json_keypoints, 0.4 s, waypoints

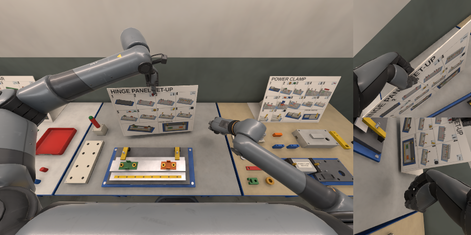R 462 -220 122, 35 -24 -91, 58 82 0, 28, tips 17 23 124, 26 69 125, 6 67 124, -13 42 57. L 572 105 301, -28 -2 -96, -96 4 28, 0, tips 17 -38 123, 24 -53 125, 6 -51 122, -13 -48 121. Base. Head 0 52. Camera 125 0 665, 61 0 -79, 0 -100 0
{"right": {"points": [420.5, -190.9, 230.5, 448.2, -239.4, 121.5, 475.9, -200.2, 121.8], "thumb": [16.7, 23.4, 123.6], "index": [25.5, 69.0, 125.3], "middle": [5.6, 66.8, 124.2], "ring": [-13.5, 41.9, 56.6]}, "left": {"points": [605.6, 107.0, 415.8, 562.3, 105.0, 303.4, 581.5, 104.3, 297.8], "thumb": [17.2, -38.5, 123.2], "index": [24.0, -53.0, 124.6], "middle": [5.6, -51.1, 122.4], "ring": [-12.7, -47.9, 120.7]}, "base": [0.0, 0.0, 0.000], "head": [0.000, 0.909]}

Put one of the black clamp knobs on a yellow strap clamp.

{"right": {"points": [355.4, -111.3, 238.1, 380.6, -158.3, 129.3, 403.5, -134.2, 129.3], "thumb": [19.2, 41.9, 119.1], "index": [24.5, 57.3, 122.3], "middle": [5.6, 59.4, 121.4], "ring": [-13.3, 41.5, 56.8]}, "left": {"points": [605.5, 107.1, 416.6, 562.2, 105.2, 304.3, 581.4, 104.4, 298.7], "thumb": [21.2, -65.8, 110.8], "index": [22.0, -33.3, 114.7], "middle": [5.6, -45.5, 119.6], "ring": [-12.7, -42.9, 118.2]}, "base": [-0.2, 0.0, 0.000]}
